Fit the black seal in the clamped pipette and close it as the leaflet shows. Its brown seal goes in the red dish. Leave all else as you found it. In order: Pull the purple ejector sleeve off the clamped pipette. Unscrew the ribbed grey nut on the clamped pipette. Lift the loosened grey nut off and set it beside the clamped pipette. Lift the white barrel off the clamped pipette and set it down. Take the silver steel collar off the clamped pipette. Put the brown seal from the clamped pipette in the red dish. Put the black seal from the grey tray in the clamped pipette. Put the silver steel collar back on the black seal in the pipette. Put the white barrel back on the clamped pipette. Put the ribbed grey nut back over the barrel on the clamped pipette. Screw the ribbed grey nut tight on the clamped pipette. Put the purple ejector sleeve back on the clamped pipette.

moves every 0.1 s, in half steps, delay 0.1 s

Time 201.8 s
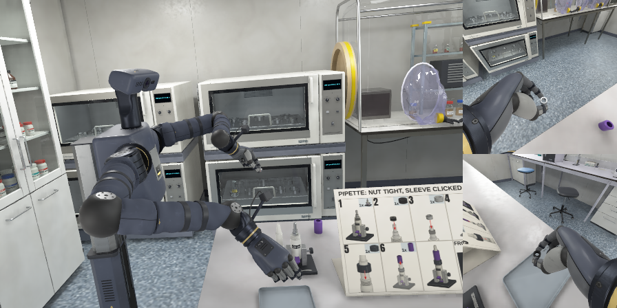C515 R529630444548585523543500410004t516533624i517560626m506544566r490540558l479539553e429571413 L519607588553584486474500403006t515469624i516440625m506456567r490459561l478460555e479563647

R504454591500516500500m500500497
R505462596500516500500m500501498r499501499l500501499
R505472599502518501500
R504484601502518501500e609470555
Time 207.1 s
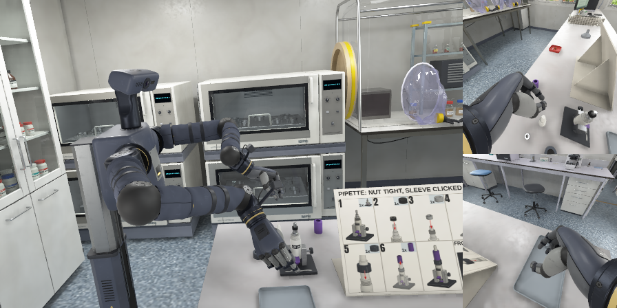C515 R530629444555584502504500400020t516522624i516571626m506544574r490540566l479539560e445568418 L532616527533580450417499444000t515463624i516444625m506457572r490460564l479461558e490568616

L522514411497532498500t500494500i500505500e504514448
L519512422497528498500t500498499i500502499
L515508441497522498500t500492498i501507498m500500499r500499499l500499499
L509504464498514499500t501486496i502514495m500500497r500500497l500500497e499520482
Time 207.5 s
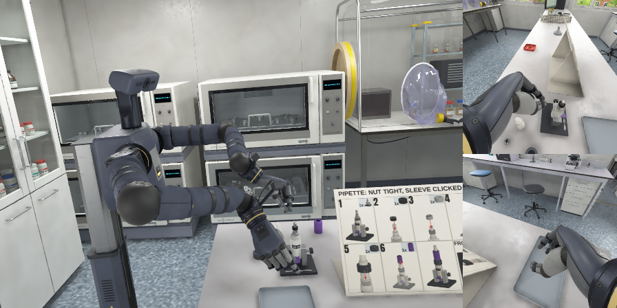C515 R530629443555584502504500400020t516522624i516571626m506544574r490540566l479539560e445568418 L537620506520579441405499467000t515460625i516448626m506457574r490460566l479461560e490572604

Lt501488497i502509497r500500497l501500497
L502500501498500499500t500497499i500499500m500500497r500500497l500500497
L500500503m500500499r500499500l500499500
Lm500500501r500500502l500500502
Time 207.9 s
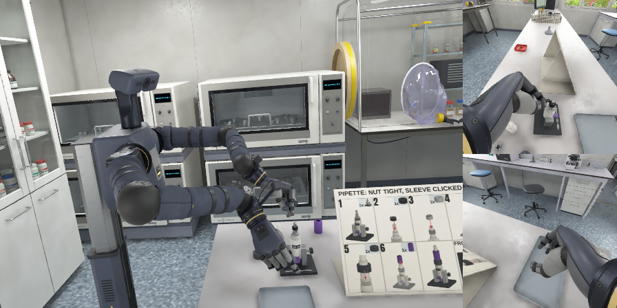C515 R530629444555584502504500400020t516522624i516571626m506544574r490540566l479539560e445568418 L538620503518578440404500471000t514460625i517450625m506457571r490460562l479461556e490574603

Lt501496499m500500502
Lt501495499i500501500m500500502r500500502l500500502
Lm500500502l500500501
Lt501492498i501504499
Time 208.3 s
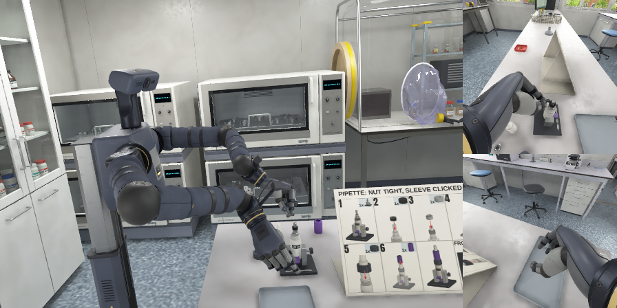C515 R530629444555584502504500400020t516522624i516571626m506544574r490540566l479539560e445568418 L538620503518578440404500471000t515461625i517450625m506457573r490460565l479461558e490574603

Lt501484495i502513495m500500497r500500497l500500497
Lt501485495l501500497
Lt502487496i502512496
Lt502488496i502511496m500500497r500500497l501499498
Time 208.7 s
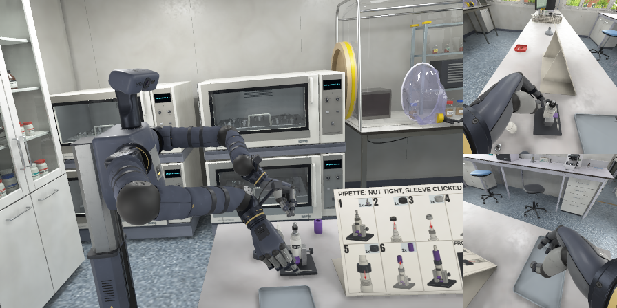C515 R530629444555584502504500400020t516522624i516571626m506544574r490540566l479539560e445568418 L538620503518578440404500471000t514458625i517448626m506457570r490460562l479461556e490574603

Lt502489496m500500497l500500498
Li502511496m500500497r500500497l500500498
Lm500500497r499499498l500499498
Lt502488496i502512496m500499498
Lt502487496i501513495m500499498r500499499l500499499
Lt502488496i501512495r500499499l500499499
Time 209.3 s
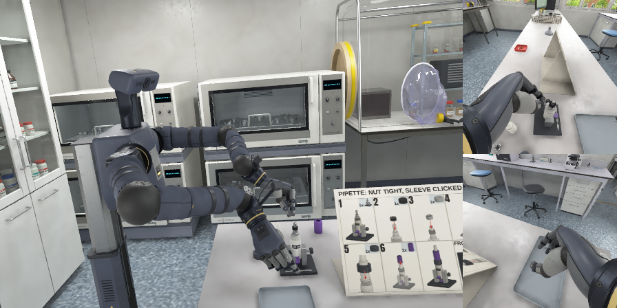C515 R530629444555584502504500400020t516522624i516571626m506544574r490540566l479539560e445568418 L538620503518578440404500471000t514458625i517448626m506456565r490459559l479459553e490574603

Lt502489496i502511496r500499499
Li502511496
Lt502487495i502513495
Lm500500499r500499499
Li502514495
Lm500499499l500500499
Li502513495
Lt503489496i502510496
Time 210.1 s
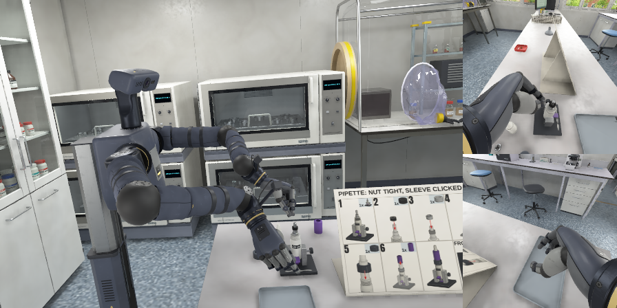C515 R530629444555584502504500400020t516522624i516571626m506544574r490540566l479539560e445568418 L538620503518578440404500471000t513458624i517449625m506455564r490457557l478458552e490574603

Lt502498500i500501500m500501502r500501502l501501502
Li500499501m500501506r500502505l501502504
Lm500501507r500502506l501502505
Lt502487496i502511496m500500504r500501503
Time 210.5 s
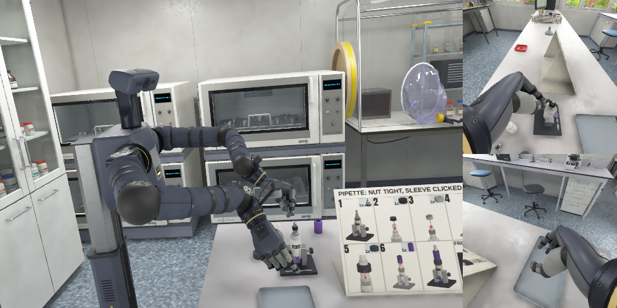C515 R530629444555584502504500400020t516522624i516571626m506544574r490540566l479539560e445568418 L538620503518578440404500471000t514460625i517448626m506456566r490458559l479460553e490574603

Lt502485495i502514495m500500499r500499499l500499499
Lt502486495i502514495m500500497r500500497l500499498
Lt502489496i502511496m500500497r500500497l500499498
Lt502491497i501509497m500500497r500499498l500499498
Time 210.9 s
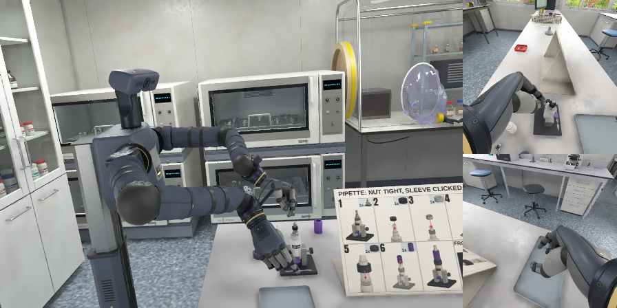C515 R530629444555584502504500400020t516522624i516571626m506544574r490540566l479539560e445568418 L538620503518578440404500471000t513458625i517449626m506456568r490459561l479460555e490574603

Lt502495499i501504499m500500499r500499500l501500500
Lt502498499i500499500m500500503r500500503l501501502
Lt502492498i501505499m500500505r500501504l500501504
Lt502491497i501507498l500501502
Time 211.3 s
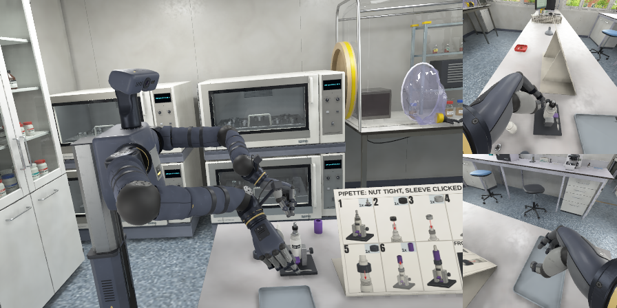C515 R530629444555584502504500400020t516522624i516571626m506544574r490540566l479539560e445568418 L538620503518578440404500471000t514460625i517449625m506456569r490459562l479460556e490574603

Lt502489496i501508497m500500501r500500501
Lt502488496i501511496m500500498r500500498l500499498
Lt503487496i502512496m500500497r500500497l501499498
Lt503486495i503513495m500500497l501499498
Lt503489496i502511496m500500497r499500497l500499498
Lt502498499i499500500m500500499r499499500l500500499
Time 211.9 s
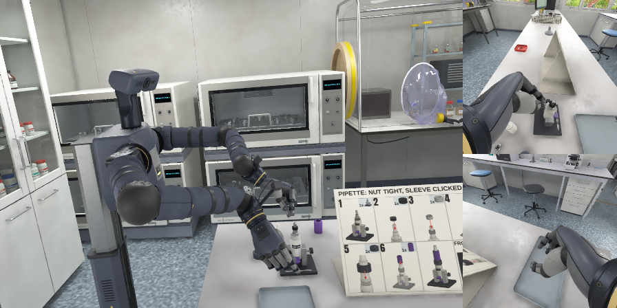C515 R530629444555584502504500400020t516522624i516571626m506544574r490540566l479539560e445568418 L538620503518578440404500471000t513459625i519451625m506456567r490459560l479460554e490574603

Lm500500503r500500503l500501502
Lm500500505r500501505l500501504
Lt503485495i502512495m500500503r500500502l500501502
Lt502484495i502514495m500500498r500499498l500499498
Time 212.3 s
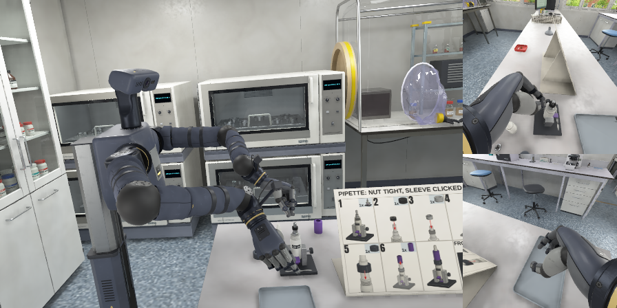C515 R530629444555584502504500400020t516522624i516571626m506544574r490540566l479539560e445568418 L538620503518578440404500471000t514460625i517448626m506456569r490459562l479460556e490574603

Lr500500497l501499498
Lt503485495i502514495m500500497r500500497l501499498
Rt499496501i499505501 Lt503490497i502509497m500500497r500499497l500499498
Rt499486502i499516501 Lt502497499i500501499m500500499r500499499l500500499
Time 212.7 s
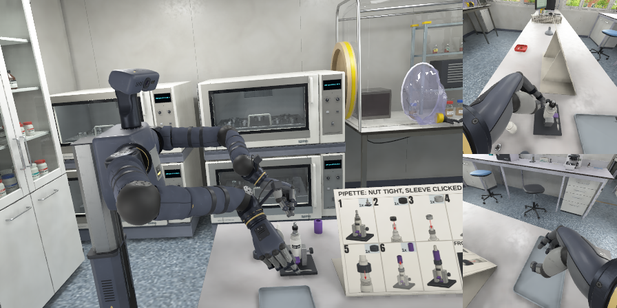C515 R530629444555584502504500400020t516522624i516571626m506544574r490540566l479539560e445568418 L538620503518578440404500471000t513458625i517450625m506456567r490459560l479459554e490574603

Rt499474501i499526500 Lt502498499i499499500m500500503r500500502l500501502
Rt500472498i500525498 Lt502498499m500500505r500501505l501502504
Rt501479497i501518497 Lm500500506r500501505l500501504
Lt502495499i500501500m500500504r500501504l500501503
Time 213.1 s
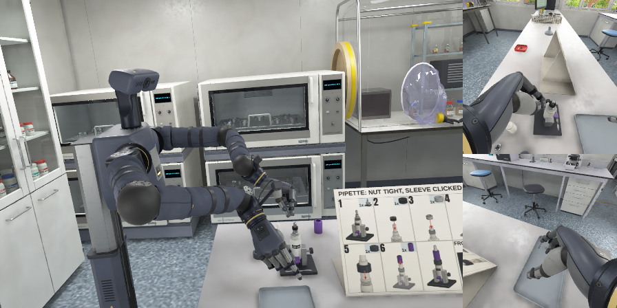C515 R530629444555584502504500400057t515498626i514597626m506544574r490540566l479539560e445568418 L538620503518578440404500471000t513461625i517450625m506456569r490459561l479460556e490574603

Rt500496499 Ll500500502
Lt502492498i501504499
Lt503484495i502513495m500500497r500500497l501499498
Lt503485495i502513495
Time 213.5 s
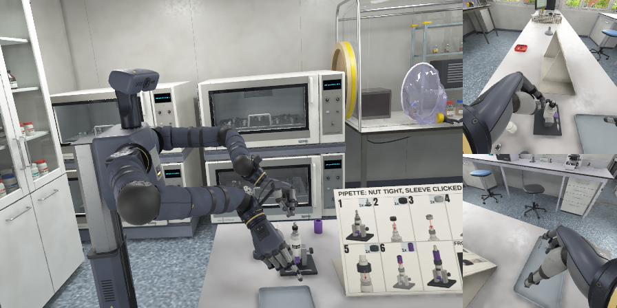C515 R530629444555584502504500400071t515488623i515603625m506544574r490540566l479539560e445568418 L538620503518578440404500471000t513459625i517449626m506456573r490460565l479461559e490574603

Lt503487496i502512496m500500497l501500497
Lt503488496i502511496m500500497r500500497l500500498
Lt503489496i502510496m500500497l500500498
Lt502498499i500499500m500500499r500499499l500499499
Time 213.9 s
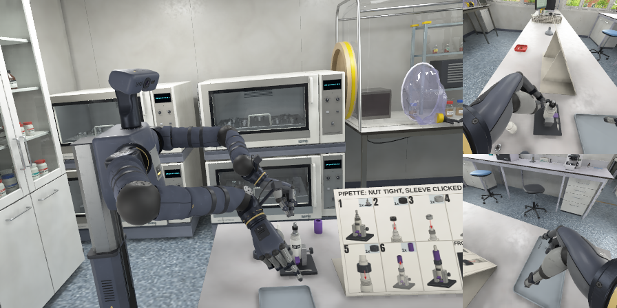C515 R530629444555584502504500400071t515488623i515603625m506544574r490540566l479539560e445568418 L538620503518578440404500471000t513459625i517450625m506456569r490460561l479460555e490574603

Li500499500m500500502r500499502l500500502
Lm500500504r500500504l500501503
Rt500504501i500496501 L499498504t502496500m500500504r500500502l500500502
Rt500511501i500488501 L500496523500494500500t502503501i499492502m500500503r500500502l500500502
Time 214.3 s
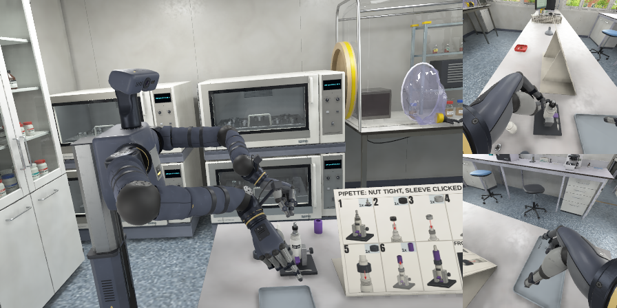C515 R530629444555584502504500400070t515488623i515603625m506544574r490540566l479539560e445568418 L538620503518578440404500471000t513461625i517450625m506456571r491459563l479461557e490574603

R499500504t500512501i500488500 L502492547500486500500t502515500i498480502m500500502r500500502l500500502
R496506525500504503500t500512499 L501488571502480501500t502522499i498472500m500500502e499490547
R493514550501508508500t500510493i500492488 L502484590502476501500t501521499i499477499r500500502e498482559
R489518574502510511500t500512486i500488482e567492534 L503484598502474501500t500513499e498484562
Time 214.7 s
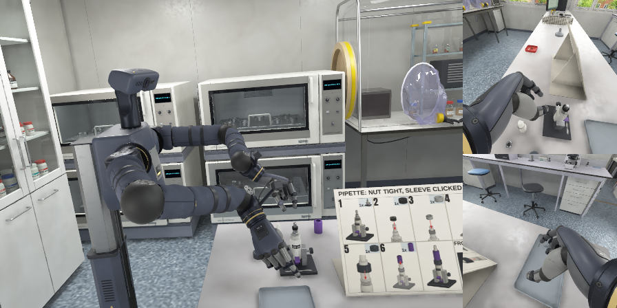C515 R529630447553585501502500400049t515503624i515589625m506544574r490540566l479539560e447568419 L538618515525578443408500460019t515477625i515429626m506456574r491460565l478461559e490573610

R487520590502510514500t501511484i501490484e579488545 L504486601502472504500e494488561
R486514598502512517500t501512488i501490492 L503484598500472503500
R483512598504514518500t501512495i501491499 L502484597502472501500
R483506598504514518500t500502498i500499499m500500499l500500499 L503484598503472502500e485482556
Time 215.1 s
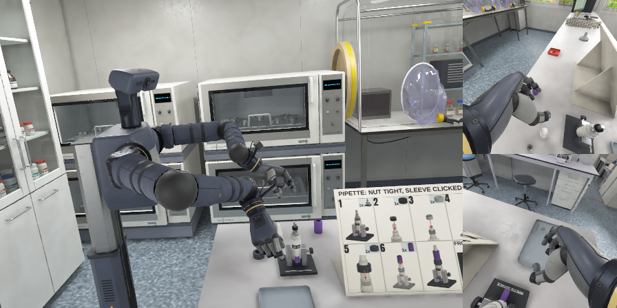C515 R525635469542591498492502400023t516520607i517572608m506544574r490540566l479539560e468567432 L540614540536579451420499440032t515486625i515421626m506456574r491459566l479461559e488570627

R485502599504514521500t500501499i500498500m500499500l500501500e575488577 L502484600503472502500e483478552
R485502599504514521500t500501500i500497500e572468590 L502482600502472501500e481484555
R485500599503514520500e565454597 L503484598502472501500e478488556
R485500599504514518500t500504500e555460599 L503484598503474502500e477490550
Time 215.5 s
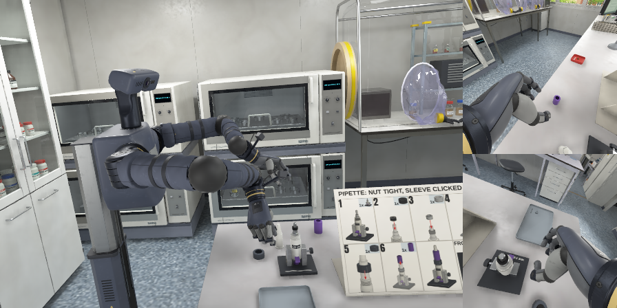C515 R522635488530595497482503402019t517522606i517570608m506543574r490540566l479540560e480564446 L541611559544580459433499426032t515486625i515421626m506456574r491459566l479461559e485567636

R485502599505516519500t500502499i500498499m500501499e545470599 L503484598503472502500e476490552
R485508596506516522500t501502500i500501500m500501500l500499500e539492595 L503482595502472501500e475490543
R484516594504516521500t500501499i500498499e532504594 L503484595502472501500e475488543
R486528592504512518500t500501500i500501500e526508592 L504484594502474501500
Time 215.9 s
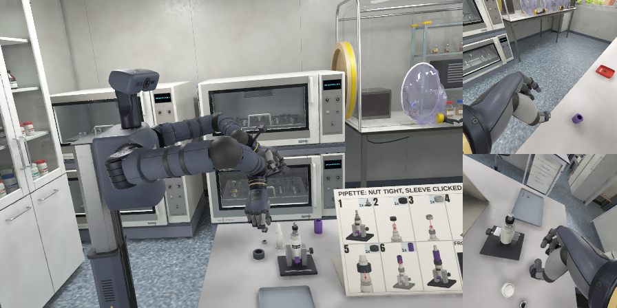C515 R518637510515599497469502405016t517525606i517568607m506544574r490540566l479539560e491558468 L542607581550581470450499414032t515486625i515421626m506456574r491459566l479461559e479565647

R485538589503510512500 L505486586502476501500
R487550580504508511500i500501501 L502488570502480501500
R490558570504508511500 L502492547502486501500
R493552552503508510500 L501496521502492501500
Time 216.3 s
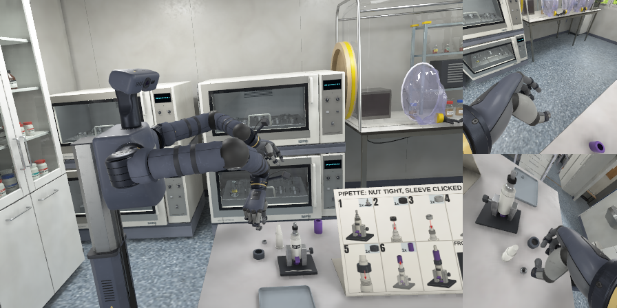C515 R515646529505600499462501408016t517526606i517569608m506544574r490540566l479539560e496564487 L543604599554582479465500406032t515486625i515421626m506456574r491459566l479461559e474563656

R493538535502504507500
R495520519502502504500
L498498499
hold
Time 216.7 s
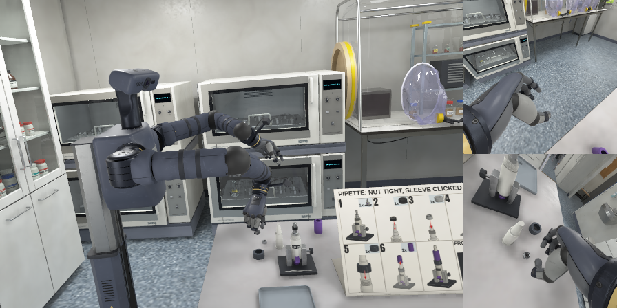C515 R514653536500600500458499409015t517526606i517569608m506544574r490540566l479539560e497572496 L543604601554582481467500406032t515486625i515421626m506456574r491459566l479461559e473563657

hold
R509522494
R519542492
R515546494
